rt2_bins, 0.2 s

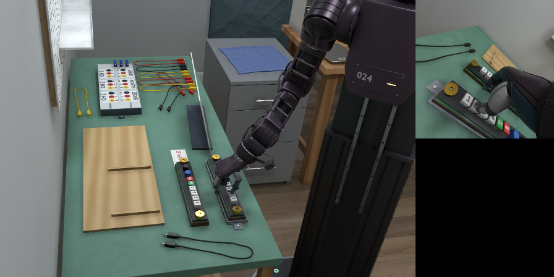R 248 -288 59, 0 1 -100, 70 -71 0, 17, tips 11 19 103, 13 60 105, 5 37 62, -8 34 55, -18 32 50. Base. Camera 1178 162 896, -73 -41 -54, -53 85 7

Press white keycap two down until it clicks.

0 129 127 143 128 128 128 202 128 128 129 128 128 128 128 128 128 128 128 128 128 128 128 128 128 128
